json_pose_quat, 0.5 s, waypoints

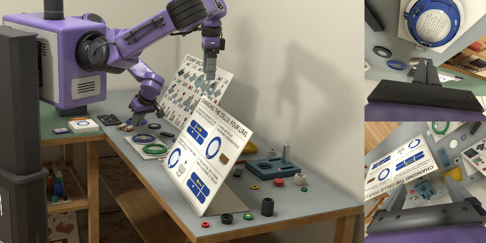R 431 -323 337, 0 0 -100, 68 73 0, 94. L 439 47 64, 6 50 -86, -99 13 1, 6. Base. Camera -912 -1469 742, 69 65 -31, 69 -72 4
{"right": {"position": [0.431, -0.323, 0.337], "rotation": [0.000, -0.364, -0.931, -0.001], "gripper": 0.094}, "left": {"position": [0.439, 0.047, 0.064], "rotation": [0.195, -0.637, 0.725, 0.175], "gripper": 0.006}, "base": [0.000, 0.000, 0.000]}

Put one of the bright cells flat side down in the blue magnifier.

{"right": {"position": [0.432, -0.322, 0.337]}, "left": {"position": [0.437, 0.035, 0.048], "rotation": [0.192, -0.634, 0.729, 0.170], "gripper": 0.005}, "base": [0.000, 0.000, -0.001]}
